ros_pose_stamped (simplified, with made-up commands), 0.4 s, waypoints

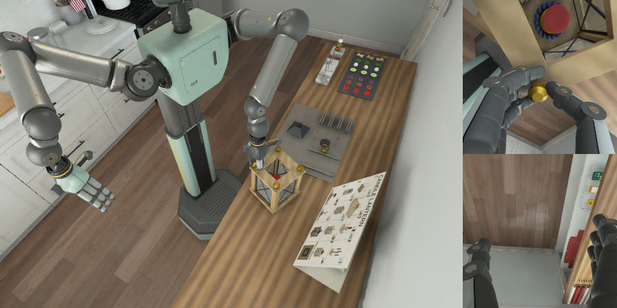R 201 -594 423, 1 0 -100, 91 41 1, 126, tips 0 -75 145, 23 74 147, 0 74 147, -23 74 147. L 436 -32 221, 0 0 -100, 79 -61 0, 17, tips 0 16 144, 23 -3 144, 0 -18 147, -23 -12 146. Base. Camera 864 -557 1188, -45 40 -80, 72 69 -6
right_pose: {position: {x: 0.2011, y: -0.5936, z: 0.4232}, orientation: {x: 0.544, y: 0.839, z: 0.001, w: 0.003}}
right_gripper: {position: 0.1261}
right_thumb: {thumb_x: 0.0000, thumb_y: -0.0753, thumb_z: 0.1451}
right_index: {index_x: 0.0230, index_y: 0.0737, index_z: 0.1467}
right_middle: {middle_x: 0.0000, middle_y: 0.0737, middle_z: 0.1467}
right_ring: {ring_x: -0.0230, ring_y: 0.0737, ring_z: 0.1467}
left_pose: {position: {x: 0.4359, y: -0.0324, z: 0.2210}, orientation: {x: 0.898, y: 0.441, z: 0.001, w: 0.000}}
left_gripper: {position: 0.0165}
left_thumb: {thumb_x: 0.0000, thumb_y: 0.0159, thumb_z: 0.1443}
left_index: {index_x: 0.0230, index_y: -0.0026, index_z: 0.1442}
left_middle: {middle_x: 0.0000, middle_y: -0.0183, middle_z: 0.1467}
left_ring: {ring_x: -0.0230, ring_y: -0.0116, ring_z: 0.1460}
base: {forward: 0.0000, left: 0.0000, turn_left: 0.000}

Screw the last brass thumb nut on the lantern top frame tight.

right_pose: {position: {x: 0.2010, y: -0.5935, z: 0.4231}, orientation: {x: 0.544, y: 0.839, z: 0.001, w: 0.003}}
right_index: {index_x: 0.0230, index_y: 0.0736, index_z: 0.1468}
right_middle: {middle_x: 0.0000, middle_y: 0.0736, middle_z: 0.1468}
right_ring: {ring_x: -0.0230, ring_y: 0.0736, ring_z: 0.1468}
left_pose: {position: {x: 0.4381, y: -0.0390, z: 0.2212}, orientation: {x: 1.000, y: -0.018, z: 0.003, w: 0.000}}
left_gripper: {position: 0.0016}
left_thumb: {thumb_x: 0.0000, thumb_y: 0.0075, thumb_z: 0.1412}
left_index: {index_x: 0.0230, index_y: -0.0031, index_z: 0.1444}
left_middle: {middle_x: 0.0000, middle_y: -0.0123, middle_z: 0.1446}
left_ring: {ring_x: -0.0230, ring_y: -0.0068, ring_z: 0.1442}
base: {forward: 0.0000, left: 0.0002, turn_left: 0.000}
